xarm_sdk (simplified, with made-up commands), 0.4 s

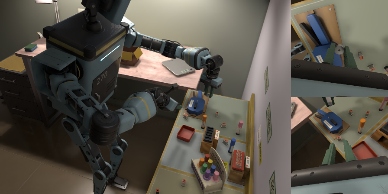R 461 50 1003, 35 68 -64, 88 -47 -1, 23. L 571 308 936, 0 0 -100, 93 -37 0, 23. Base. Camera 707 -897 1770, -33 73 -59, 91 41 0
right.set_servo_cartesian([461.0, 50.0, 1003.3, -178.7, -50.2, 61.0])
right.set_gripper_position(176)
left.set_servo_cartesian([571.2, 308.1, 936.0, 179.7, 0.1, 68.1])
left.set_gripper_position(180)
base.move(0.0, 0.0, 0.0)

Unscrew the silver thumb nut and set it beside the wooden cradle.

right.set_servo_cartesian([460.5, 50.1, 1003.3, -178.7, -50.2, 61.0])
left.set_servo_cartesian([604.9, 332.6, 914.8, 179.8, -0.6, 50.4])
left.set_gripper_position(106)
base.move(-0.1, -0.2, 0.0)
